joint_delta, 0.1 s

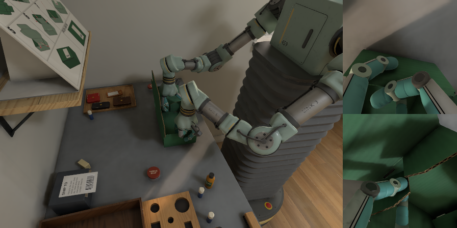R joints 37 12 -29 78 76 -126 -37, 543 -146 45, 5 11 -99, -33 94 8, 72, tips 0 4 142, 96 56 128, -11 12 146. L joints 41 12 -49 86 83 -132 -35, 503 80 55, 5 3 -100, 66 75 6, 42, tips 0 -29 102, 10 -6 146, -42 -20 146. Torso joints 496. Base. Camera 646 611 696, -12 -73 -67, -99 14 2

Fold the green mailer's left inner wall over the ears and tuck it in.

R490502498514483512498501t500515488i497499502m514484489 L495498498492490508493482t500499496i500500500m512503502 B500500500
